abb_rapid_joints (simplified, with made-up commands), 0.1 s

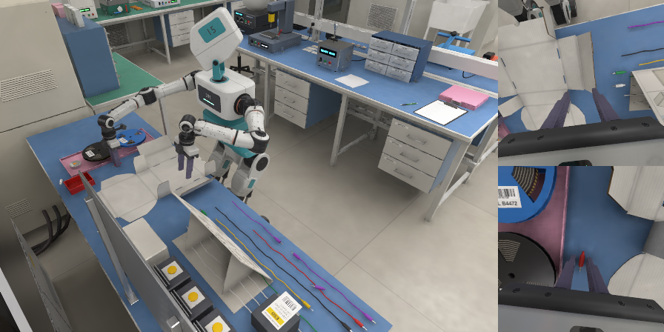R joints 82 17 -80 42 78 -87 24, 645 -211 814, 5 0 -100, 0 100 0, 27. L joints 93 57 -76 102 94 -96 46, 484 265 962, 14 -11 -98, 2 99 -10, 56. Torso joints 293. Base. Camera 1008 1333 1909, -51 -60 -62, -76 65 0
T_ROB_R: MoveAbsJ [82.1,17.3,-80.0,41.7,78.1,-86.8,24.0], v10, fine, tool0;
T_ROB_R: g_MoveTo 26.6;
T_ROB_L: MoveAbsJ [93.1,56.5,-75.9,102.4,93.9,-96.0,45.5], v10, fine, tool0;
T_ROB_L: g_MoveTo 55.6;
Set_torso [293.0];
Set_base [0.0,0.0,0.0];

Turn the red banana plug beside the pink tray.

T_ROB_R: MoveAbsJ [81.9,17.1,-79.8,41.5,77.9,-86.8,23.9], v10, fine, tool0;
T_ROB_R: g_MoveTo 23.6;
T_ROB_L: MoveAbsJ [93.0,56.5,-75.9,102.3,93.8,-95.9,45.5], v10, fine, tool0;
Set_base [-0.1,0.0,0.0];
